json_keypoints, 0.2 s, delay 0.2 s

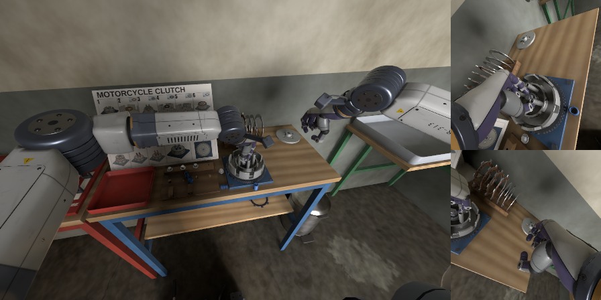R 510 -372 993, 0 0 -100, 100 0 0, 15, tips 17 26 106, 18 68 108, 6 43 74, -9 40 66, -21 39 59. L 534 -167 902, 0 0 -100, -72 69 0, 12, tips 15 -28 124, 16 -65 126, 7 -44 70, -10 -41 61, -22 -41 56. Base. Camera 133 -15 1307, 75 -13 -65, -18 -98 0
{"right": {"points": [509.9, -371.5, 1113.3, 492.5, -371.6, 993.3, 527.6, -371.5, 993.4], "thumb": [16.7, 25.7, 106.1], "index": [17.6, 68.2, 108.3], "middle": [6.2, 43.3, 74.0], "ring": [-9.5, 39.9, 65.9], "little": [-20.9, 39.0, 59.3]}, "left": {"points": [534.0, -167.0, 1022.1, 522.3, -155.7, 902.2, 545.4, -177.7, 902.1], "thumb": [15.0, -27.6, 124.4], "index": [16.1, -64.6, 125.6], "middle": [6.6, -44.5, 69.8], "ring": [-10.0, -41.1, 61.2], "little": [-21.8, -40.7, 55.6]}, "base": [0.0, 0.0, 0.000]}

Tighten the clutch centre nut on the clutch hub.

{"right": {"points": [509.9, -371.5, 1113.3, 492.6, -371.6, 993.3, 527.6, -371.5, 993.4], "thumb": [17.1, 25.4, 106.5], "middle": [6.2, 43.3, 74.1], "ring": [-9.5, 39.9, 65.4], "little": [-20.7, 39.0, 59.3]}, "left": {"points": [534.4, -166.9, 1022.5, 527.0, -159.7, 902.5, 541.5, -173.5, 902.4], "thumb": [14.3, -42.4, 121.3], "index": [17.2, -49.0, 122.5], "middle": [6.6, -44.5, 69.0], "ring": [-10.1, -41.5, 60.9], "little": [-21.1, -40.8, 54.8]}, "base": [0.1, 0.0, 0.000]}
